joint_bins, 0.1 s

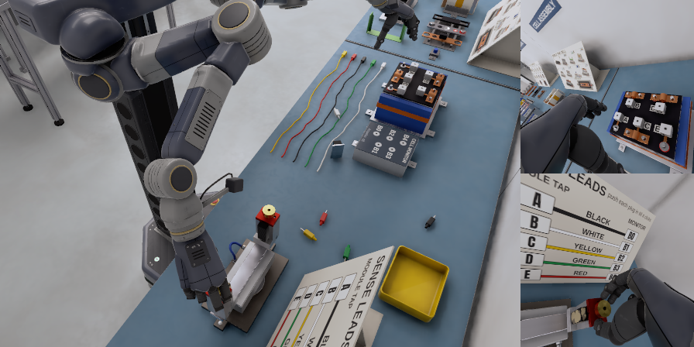R joints -29 107 107 108 -66 -47 -64, 485 -369 173, 0 1 -100, 87 -50 -1, 32, tips 15 23 124, 23 70 125, 6 70 125, -10 41 66, -21 40 59. L joints 85 69 -64 103 39 -94 55, 441 511 231, 8 1 -100, -59 -81 -6, 96, tips 15 12 123, 21 -106 124, 4 -106 125, -13 -107 122, -28 -104 102. Torso joints 639. Base. Camera 754 -587 902, -38 52 -76, 81 59 -1

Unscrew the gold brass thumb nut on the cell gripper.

121 127 127 125 104 139 173 85 128 128 128 128 128 128 128 128 128 128 128 128 128 128 128 128 128 128 128 128 128 128 255 128 128 128 128 128 128 128 128 128 128 128 128 128 128 128 128 128 128 128
